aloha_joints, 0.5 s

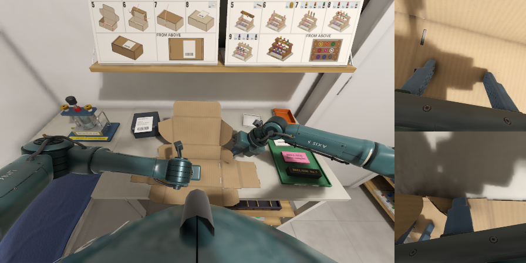R joints 60 51 -81 101 -99 52 -129, 467 -145 45, 17 46 -87, -4 -88 -48, 0. L joints 63 25 -100 115 -150 83 -85, 395 41 18, 47 -2 -88, -5 -100 0, 80. Torso joints 456. Base. Head 0 46. Camera 107 -2 545, 70 0 -72, 0 -100 0
[1.093, 0.437, -1.750, 2.002, -2.616, 1.456, -1.479, 0.73, 1.045, 0.884, -1.413, 1.762, -1.734, 0.911, -2.259, 0.00, 0.456, 0.000, 0.000, 0.000, -0.001, 0.801]

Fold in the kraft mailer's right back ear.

[1.084, 0.433, -1.764, 1.981, -2.610, 1.438, -1.496, 0.72, 1.031, 0.720, -1.483, 1.819, -2.054, 0.882, -1.907, 0.00, 0.455, 0.000, 0.000, 0.000, -0.002, 0.801]
